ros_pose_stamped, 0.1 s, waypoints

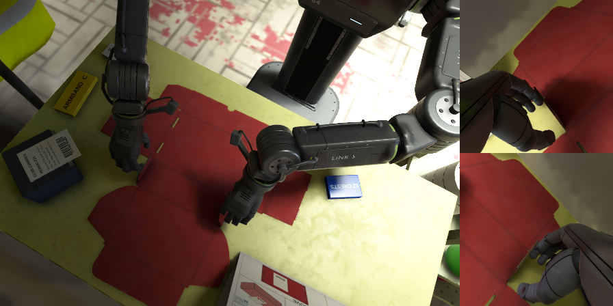R 666 -215 69, -13 2 -99, 97 20 -12, 35, tips 13 15 104, 19 63 105, 3 63 105, -10 64 102, -23 66 92. L 645 19 69, -13 -4 -99, -99 3 12, 35, tips 13 -15 104, 19 -63 105, 3 -63 105, -10 -64 102, -23 -65 92. Base. Camera 786 29 730, -33 -11 -94, -51 86 8
right_pose: {position: {x: 0.6659, y: -0.2152, z: 0.0687}, orientation: {x: -0.631, y: -0.773, z: 0.034, w: 0.055}}
right_gripper: {position: 0.0352}
right_thumb: {thumb_x: 0.0128, thumb_y: 0.0154, thumb_z: 0.1044}
right_index: {index_x: 0.0188, index_y: 0.0629, index_z: 0.1053}
right_middle: {middle_x: 0.0034, middle_y: 0.0635, middle_z: 0.1049}
right_ring: {ring_x: -0.0105, ring_y: 0.0640, ring_z: 0.1023}
right_little: {little_x: -0.0230, little_y: 0.0659, little_z: 0.0920}
left_pose: {position: {x: 0.6455, y: 0.0192, z: 0.0691}, orientation: {x: 0.695, y: -0.716, z: -0.030, w: 0.058}}
left_gripper: {position: 0.0351}
left_thumb: {thumb_x: 0.0126, thumb_y: -0.0154, thumb_z: 0.1044}
left_index: {index_x: 0.0189, index_y: -0.0630, index_z: 0.1052}
left_middle: {middle_x: 0.0034, middle_y: -0.0633, middle_z: 0.1051}
left_ring: {ring_x: -0.0105, ring_y: -0.0636, ring_z: 0.1022}
left_little: {little_x: -0.0232, little_y: -0.0655, little_z: 0.0918}
base: {forward: 0.0000, left: 0.0000, turn_left: 0.000}

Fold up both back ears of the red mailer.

right_pose: {position: {x: 0.6642, y: -0.1855, z: 0.0557}, orientation: {x: -0.593, y: -0.802, z: 0.025, w: 0.068}}
right_thumb: {thumb_x: 0.0131, thumb_y: 0.0152, thumb_z: 0.1046}
right_index: {index_x: 0.0182, index_y: 0.0633, index_z: 0.1055}
right_middle: {middle_x: 0.0034, middle_y: 0.0634, middle_z: 0.1049}
right_ring: {ring_x: -0.0105, ring_y: 0.0638, ring_z: 0.1023}
right_little: {little_x: -0.0230, little_y: 0.0657, little_z: 0.0921}
left_pose: {position: {x: 0.6484, y: -0.0105, z: 0.0553}, orientation: {x: 0.660, y: -0.748, z: -0.020, w: 0.071}}
left_thumb: {thumb_x: 0.0122, thumb_y: -0.0152, thumb_z: 0.1046}
left_index: {index_x: 0.0188, index_y: -0.0633, index_z: 0.1053}
left_middle: {middle_x: 0.0034, middle_y: -0.0633, middle_z: 0.1049}
left_ring: {ring_x: -0.0105, ring_y: -0.0635, ring_z: 0.1022}
left_little: {little_x: -0.0226, little_y: -0.0657, little_z: 0.0917}
base: {forward: 0.0000, left: -0.0002, turn_left: 0.000}
